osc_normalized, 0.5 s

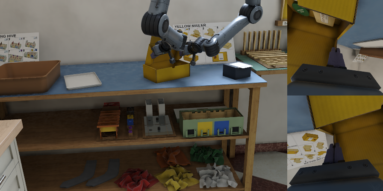R 407 -74 996, 91 -13 -39, 16 99 5, 6. L 416 129 1013, 86 0 -51, -2 100 -4, 2. Base. Camera -1012 1045 1392, 81 -47 -34, -52 -85 -5

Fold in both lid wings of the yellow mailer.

[-0.067, -0.026, -0.172, -0.117, -0.407, 0.109, 1.00, -0.090, 0.041, -0.183, 0.049, -0.424, -0.113, 0.53, 0.000, 0.000, 0.000]
